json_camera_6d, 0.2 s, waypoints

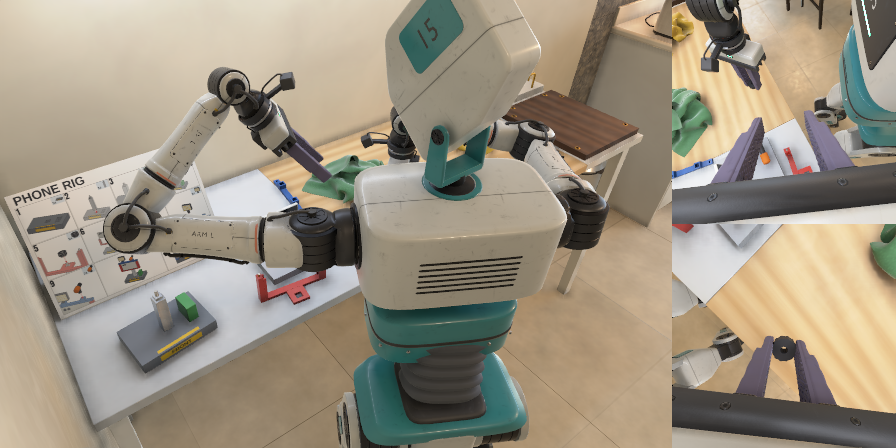R 154 -43 1362, -1 77 64, 25 -62 74, 29. L -34 -120 1096, 61 49 63, 27 62 -74, 55. Base. Camera 954, 0 -77 -64
{"right": {"position": [0.154, -0.043, 1.362], "rotation": [-0.968, -0.168, 0.187, 0.252, -0.621, 0.742], "gripper": 0.029}, "left": {"position": [-0.034, -0.120, 1.096], "rotation": [0.746, -0.621, -0.242, 0.273, 0.616, -0.739], "gripper": 0.055}, "base": [0.000, 0.000, 0.000]}

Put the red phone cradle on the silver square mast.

{"right": {"position": [0.154, -0.043, 1.362], "rotation": [-0.968, -0.166, 0.191, 0.253, -0.617, 0.745], "gripper": 0.000}, "left": {"position": [-0.034, -0.088, 1.134], "rotation": [0.730, -0.512, -0.453, -0.027, 0.640, -0.768], "gripper": 0.055}, "base": [0.000, 0.000, 0.000]}
